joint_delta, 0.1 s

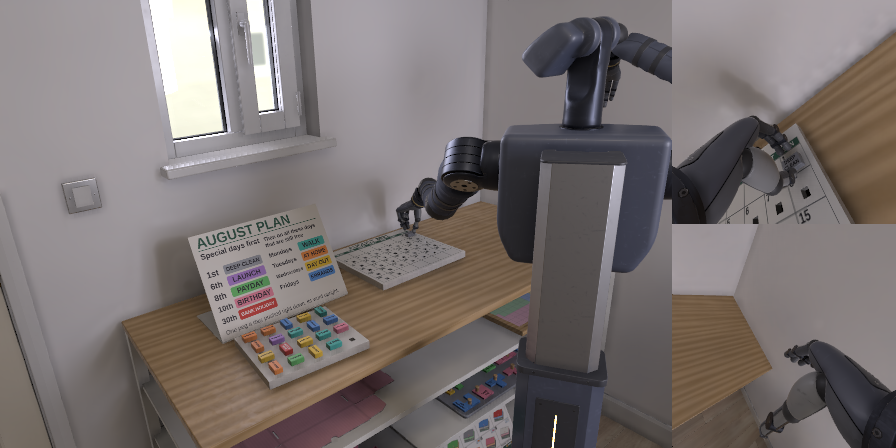R joints 108 18 -72 76 -110 97 -126, 614 -55 517, 0 0 -100, 100 0 0, 96, tips 15 -12 123, 21 106 124, 4 106 125, -13 107 122, -28 104 102. L joints 51 19 6 34 -22 -55 47, 690 530 56, 4 6 -100, -55 -83 -7, 26, tips 15 -26 124, 23 -68 125, 6 -67 125, -10 -43 56, -22 -41 51. Torso joints 764. Base. Camera -1073 45 745, 86 39 -34, 39 -92 -6

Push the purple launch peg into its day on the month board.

L471500511588504433494503t500501500i500499500m500499500r500501504l500501504 B500500500
